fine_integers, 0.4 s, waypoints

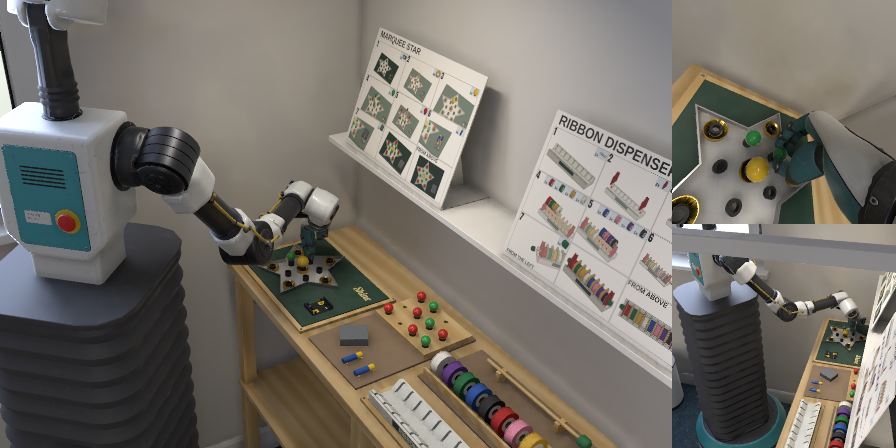R 577 -305 47, 1 -1 -100, 91 41 1, 14, tips 15 31 124, 24 61 125, 7 61 125, -10 43 56, -22 42 51. Base. Camera -1188 -743 1160, 85 18 -49, 21 -98 1
57661,-30545,4736,16983,26244,-28,1440,1485,3130,12414,2432,6057,12482,655,6083,12456,-1037,4305,5642,-2216,4165,5124,0,0,0

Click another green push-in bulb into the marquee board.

57438,-30526,4162,17014,26302,-66,39,1787,5926,11315,2173,4905,12132,533,4843,11999,-1046,4328,5562,-2185,4210,5116,17,-8,2
